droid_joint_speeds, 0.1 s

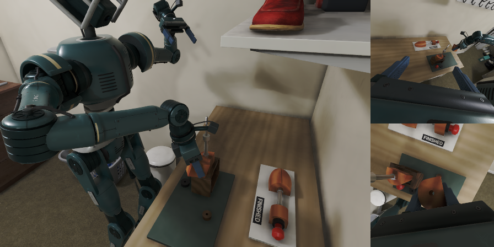R joints 93 43 -100 104 -98 65 28, 503 -132 224, 25 20 -95, 59 -81 -1, 47. L joints 2 72 73 144 -61 96 32, 257 285 509, 72 -41 -56, -44 -89 10, 110. Torso joints 480. Base. Camera 698 -606 686, -38 77 -51, 90 43 -3

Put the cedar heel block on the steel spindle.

[0.14, -0.08, 0.28, -0.15, 0.83, 0.08, -1.49, 0.66, 0.00, -0.02, 0.00, 0.01, -0.01, 0.00, -0.01, 0.00, 0.003, 0.000, 0.000, 0.00]
